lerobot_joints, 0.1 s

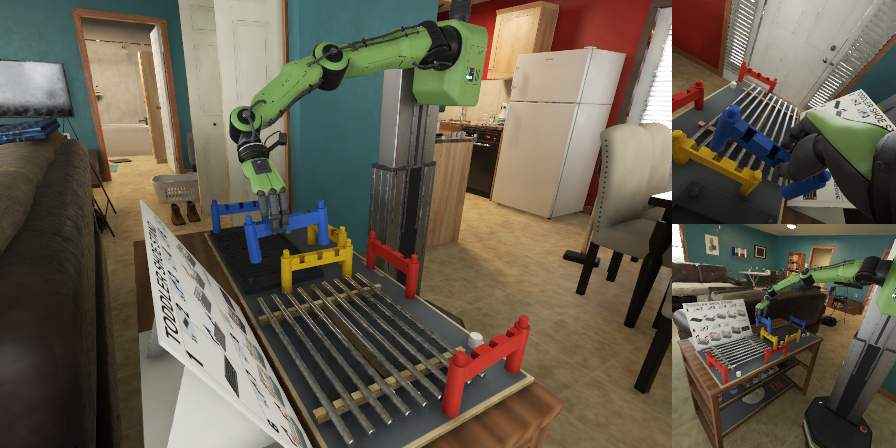R joints -50 76 32 54 89, 170 -739 184, 5 9 -99, 97 -23 2, 12, tips 15 38 125, 22 65 126, 2 65 130, -10 40 66. Torso joints 805. Base. Camera 799 -1089 441, -73 59 -34, 62 78 3
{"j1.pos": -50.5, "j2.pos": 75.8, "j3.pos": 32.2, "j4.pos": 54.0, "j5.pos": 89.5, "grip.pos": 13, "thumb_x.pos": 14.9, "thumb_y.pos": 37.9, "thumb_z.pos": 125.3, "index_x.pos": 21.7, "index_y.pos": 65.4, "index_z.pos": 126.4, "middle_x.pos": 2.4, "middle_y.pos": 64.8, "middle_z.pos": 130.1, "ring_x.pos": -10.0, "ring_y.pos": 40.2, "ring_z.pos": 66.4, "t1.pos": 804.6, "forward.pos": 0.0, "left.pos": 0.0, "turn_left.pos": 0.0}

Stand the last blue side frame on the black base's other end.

{"j1.pos": -48.9, "j2.pos": 70.8, "j3.pos": 29.1, "j4.pos": 57.0, "j5.pos": 79.0, "grip.pos": 0, "thumb_x.pos": 15.8, "thumb_y.pos": 63.8, "thumb_z.pos": 114.5, "index_x.pos": 21.2, "index_y.pos": 53.7, "index_z.pos": 123.5, "middle_x.pos": 3.6, "middle_y.pos": 53.5, "middle_z.pos": 126.9, "ring_x.pos": -10.0, "ring_y.pos": 40.2, "ring_z.pos": 66.4, "t1.pos": 804.6, "forward.pos": 0.0, "left.pos": 0.0, "turn_left.pos": 0.0}
